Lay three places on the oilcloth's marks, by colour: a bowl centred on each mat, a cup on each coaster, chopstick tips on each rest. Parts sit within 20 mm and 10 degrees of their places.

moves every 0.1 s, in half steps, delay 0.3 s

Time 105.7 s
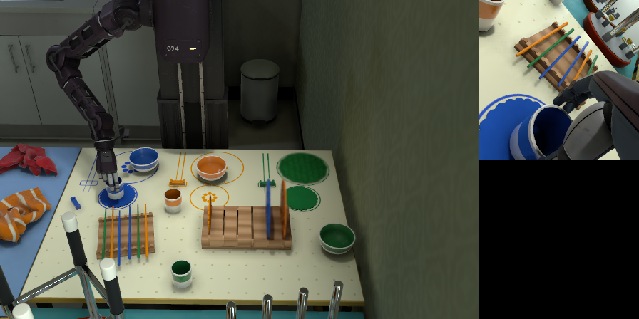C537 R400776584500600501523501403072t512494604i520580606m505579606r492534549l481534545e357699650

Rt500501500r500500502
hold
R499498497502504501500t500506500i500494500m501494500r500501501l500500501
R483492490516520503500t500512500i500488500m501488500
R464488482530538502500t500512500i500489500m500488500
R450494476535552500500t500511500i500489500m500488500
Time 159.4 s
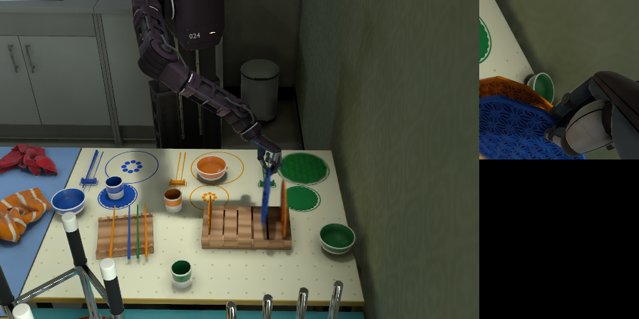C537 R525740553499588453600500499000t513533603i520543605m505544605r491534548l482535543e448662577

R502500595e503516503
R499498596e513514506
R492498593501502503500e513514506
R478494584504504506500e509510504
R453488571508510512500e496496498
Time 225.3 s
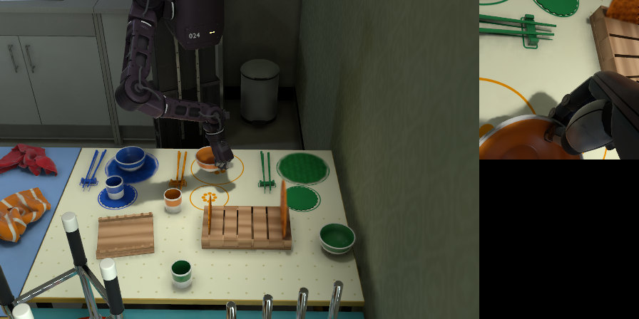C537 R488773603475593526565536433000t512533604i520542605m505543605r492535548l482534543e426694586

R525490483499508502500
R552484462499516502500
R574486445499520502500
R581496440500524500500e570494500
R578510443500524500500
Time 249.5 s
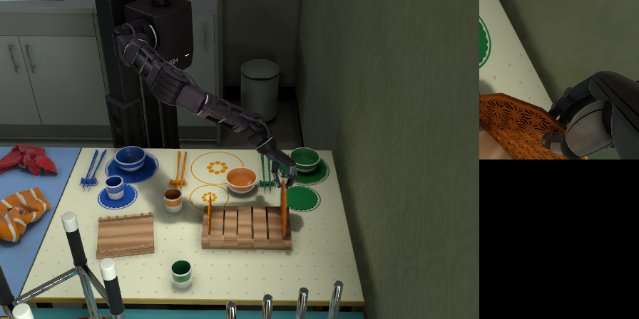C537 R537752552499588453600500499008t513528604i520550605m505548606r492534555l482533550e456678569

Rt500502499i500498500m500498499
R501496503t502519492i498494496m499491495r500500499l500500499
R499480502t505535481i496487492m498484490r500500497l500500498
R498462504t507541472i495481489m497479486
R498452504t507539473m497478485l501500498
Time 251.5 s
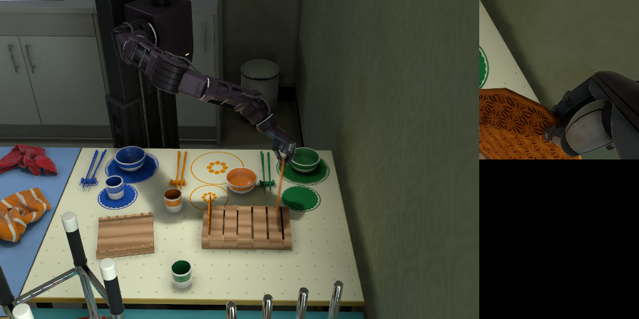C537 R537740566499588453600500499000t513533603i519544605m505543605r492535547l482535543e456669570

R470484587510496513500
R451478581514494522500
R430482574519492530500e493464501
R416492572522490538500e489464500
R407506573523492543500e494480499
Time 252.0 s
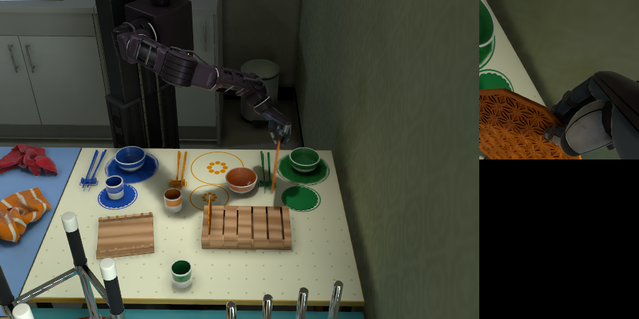C537 R534738589496590456600504501000t513533603i519544605m506543605r492536547l482536542e462666574

R404518574523494543500e501494503
R407532573520496544500
R410544570520498544500
R422558562516500542500
R436568551512500536500
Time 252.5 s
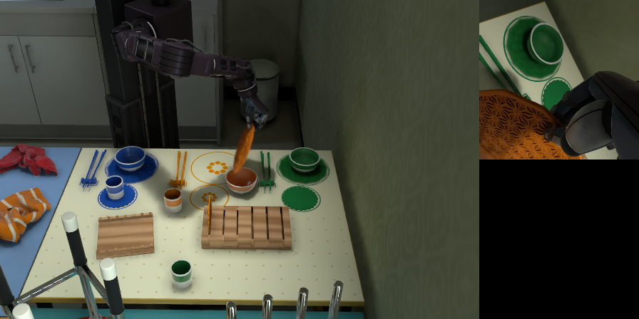C537 R511738609470591472593534511000t513533603i519544605m506543605r492536547l482536542e461660574

R455574537508500527500
R475576526505500519500
R499572517e512576512
R519568513501500503500e510568513
R531566509t504537475i496481489m497478484e513564521
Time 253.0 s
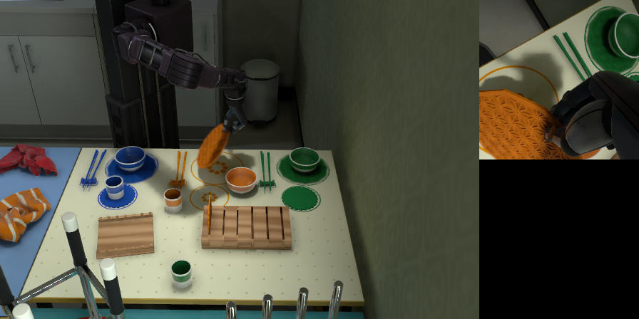C537 R492753623441579482577561518000t513533603i519544605m506543605r492536547l482536542e466672577

R537562510e511566525
R535562511
R528562510
R523556508t505535477m497476481
R517548505
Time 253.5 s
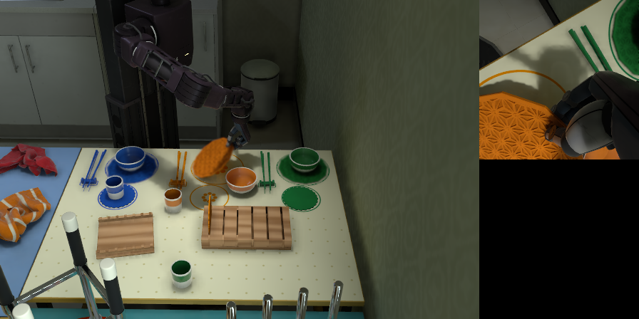C537 R496771626437576483574565519000t512534603i519545605m505544606r492536547l482536542e470690582

R512538503
R509532504502500496500t506533478i495479488m497474479e495532511
R505522502e489528504
R504514502e489520500
Re493512497
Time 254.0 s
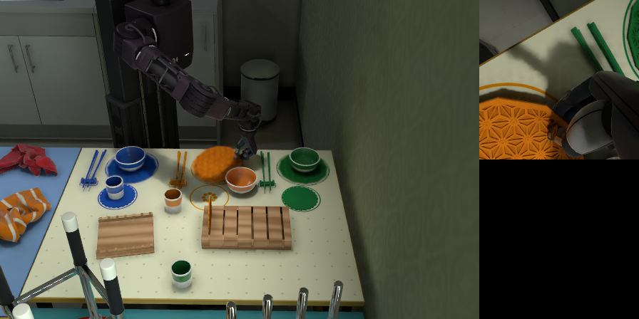C537 R502785628437576483573565519000t510535602i519546605m506545607r492536547l482536542e473701589

Rt506533479
hold
hold
R500500500503500493500t503518492i497488495m498485491
R500500500503500488500t499500500i500499500m500499500
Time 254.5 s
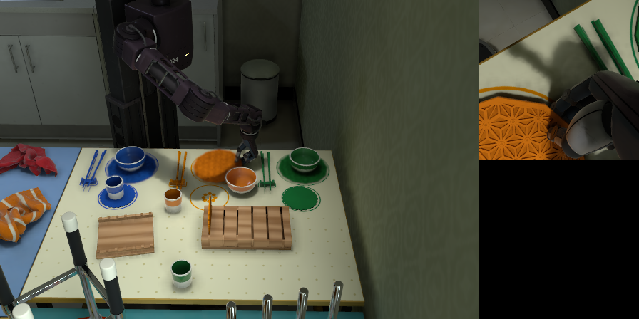C537 R502788628436575483573566518000t511535602i521547605m505545607r492536547l482536542e472705590

R501500498505500485500t500498500i500502500m500502500
R500500500506500481500t499496500i499502499m499503499
R499498502507500475500t500489501i499507499m500513498r500500501l500500501
R497496501508500473500t501483502i499511499m499516497r500499503l501498503
R497496501508500471500t502483502i499511499m499511498r500498506l501498505
R499498502506500476500t501494501i498508499m499503499r500499504l500499503
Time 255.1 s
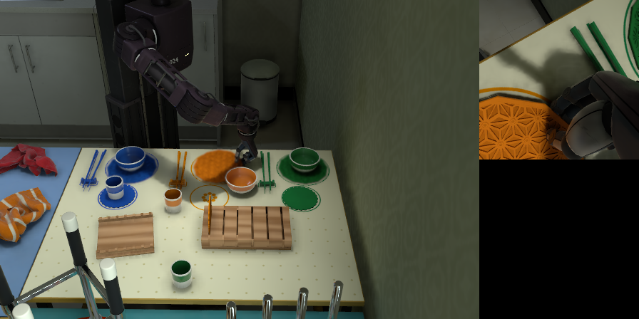C537 R503788628443581485578559520005t511533602i521552606m506549608r492536547l482536542e469705587

R507500503500500500500t501501500m500498500l501498503
R517498505495500522500t500503500i499501500r500500502l500499502
R525486509496500509500i500500501l500499502
R525470507502498486500i501499501r500500502e503480493
R522452494507492479500i501496500r500500502l500500501e492466474
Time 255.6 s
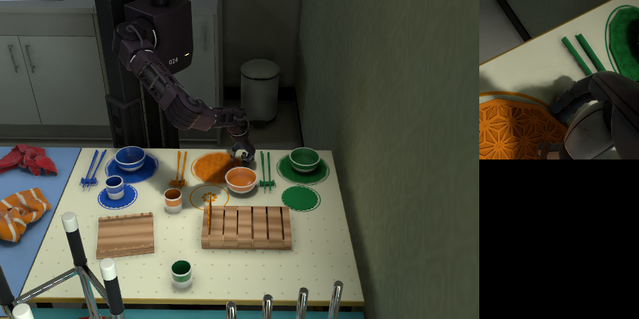C537 R503788628458590489587544522032t513517604i519564604m505561605r492534552l482533547e464706582

R520440478506484485500i501496500
R521444452503468493500
R519456427502454496500
R514472414502448496500
R511488415502450496500
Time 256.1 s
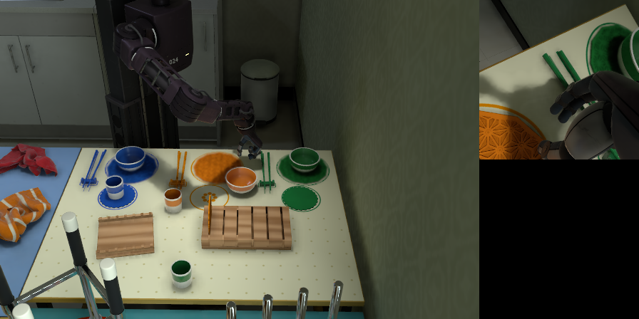C537 R510779627463592488588539528029t513519604i520561605m505560605r492534555l482532549e466699581

R508498433501460498500
R504504460500474500500
R501504483
R502502496498496499500
hold
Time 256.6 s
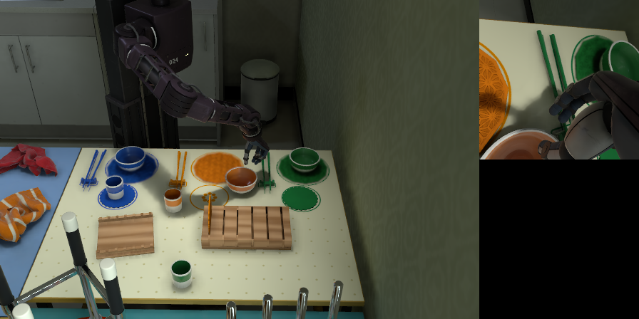C537 R514773606473593477570536561028t512519604i520560605m505560605r492534555l482532550e460691573

hold
R498514504t500503500i500497500m500497500
R498530505500502500500t501510498i499496499m500495499
R498540505t500503500i500497500m500497500
R500538504500502500500t501512497i499494499m500494498r500500499
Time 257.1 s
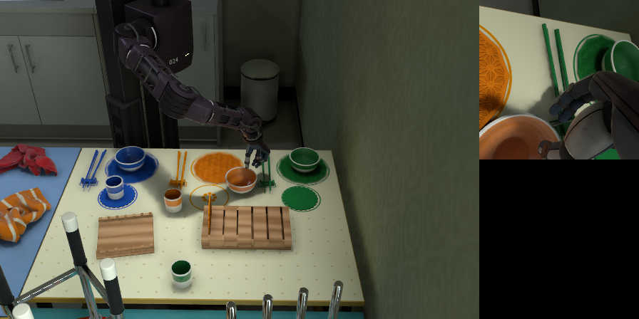C537 R514773604475593475567536565028t512519604i520560605m505560605r492534555l482532550e459691573

R499528502500502500500t500497501i500500501m500500501r500500501
R499518502500502500500t501508498i500497499m500496499r500500499
Rt499494502i501502501m500503502r500500501
R501502503m500502501
Rm500503501
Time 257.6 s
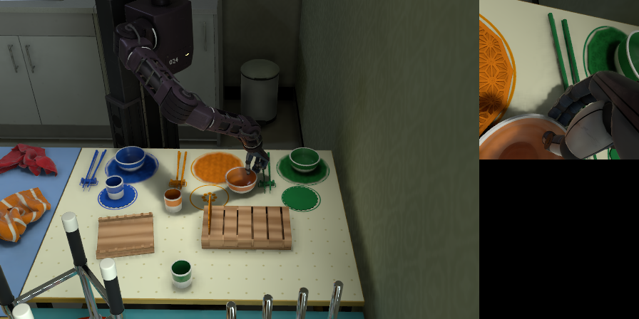C537 R514782604474593475568536564013t513528603i519554605m505554604r492534555l482532550e460697575

Rt500497500i500501500
Rt500506500i500494500m500495500
Rt500506500
R499498502500498500500i500494500m500494500
R499498502500496500500t500505500i500494500m500494500
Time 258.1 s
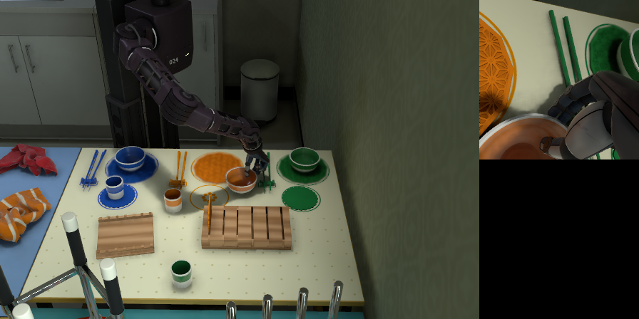C537 R514783604474593476568536564020t512523604i520556605m505556605r492534556l482532550e460698576

Rt500505500i500494500m500494500
R501500503t500505500i499494500m500494500
Rt500505500i499495500m500499500
Rt501509497i499495498m499496498
Rt503526487i497488494m499488493r500500498l501501499
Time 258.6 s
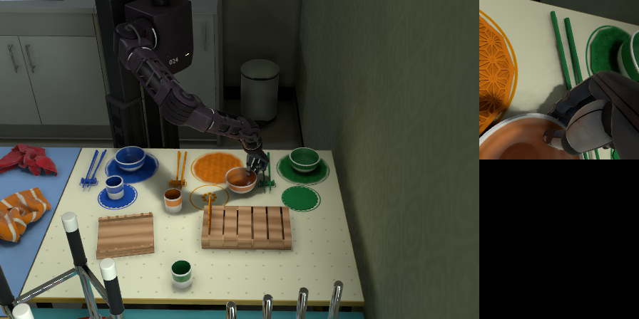C537 R514783604474593475567536565002t513531605i521546606m505547606r492534556l482532550e460698576

Rt506539474i495481489m498481488l501500498
Rt508542470i494481488m498481487r500500497l501500498
Rt508543469i494479487m496479486l500500498
R498496504t508542470r500500498l500500498e504490500
R498482504i493478488r500500498
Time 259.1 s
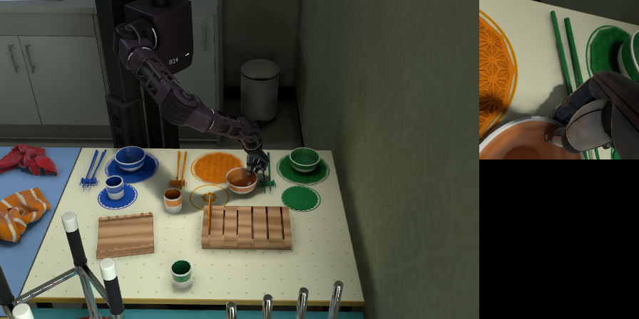C537 R514783604474593475567536565000t512533604i520543606m506544605r492534554l482533548e460698576

R501468503r500500498l501501498
R499460502
R499458502r500500498l500500498
R501466503
R501478503r500500498l500501499
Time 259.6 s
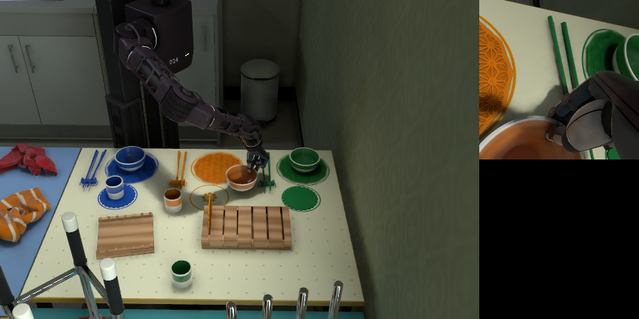C537 R514779604475594475567535565000t512534604i520543606m506544605r492534551l483533545e460695575

R500488504
hold
R499498502t509542470r499501499l500501499
hold
hold
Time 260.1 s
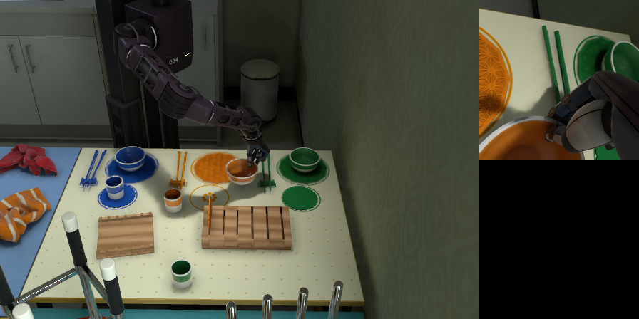C537 R514773604475594475567535565000t512534604i520543606m506544605r492534548l482534544e459691573

R501498503497500501500
R490494517r500501499
R470486544500498500500
R450484570
R435486587e497492497
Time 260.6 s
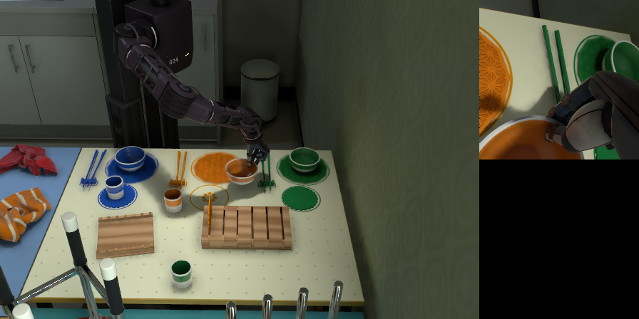C537 R514773604474593475567536565000t512534604i520543606m506544605r491535548l482535543e459691573

R433498593498500499500e503506503
R437514588499500497500e506528511
R448528573e504544515
R462540551e502544514
R478542530
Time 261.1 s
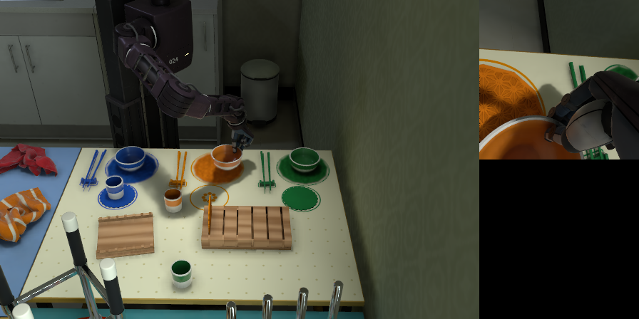C537 R500771623476594474567535566000t512534604i520543606m506544605r491535547l482535543e458690572

R492538514
R498528505
R501518503
R501508503
hold
